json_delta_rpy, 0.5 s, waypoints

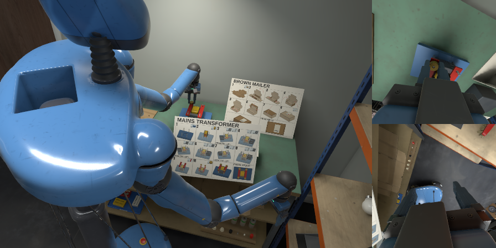R 591 -241 921, 0 0 -100, 0 -100 0, 94. L 559 568 968, 0 0 -100, 90 -43 0, 23. Base. Camera -17 -650 1936, 31 69 -65, 93 -38 4

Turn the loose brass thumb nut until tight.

{"right": {"position": {"x": -0.8, "y": -0.2, "z": 0.6}, "rotation": {"roll": 0.0, "pitch": -0.1, "yaw": 0.0}}, "left": {"position": {"x": -2.2, "y": -0.6, "z": 0.5}, "rotation": {"roll": -0.1, "pitch": 0.2, "yaw": -63.3}, "grip": 0.00}, "base": {"forward": -0.1, "left": 0.0, "turn_left": 0.0}}
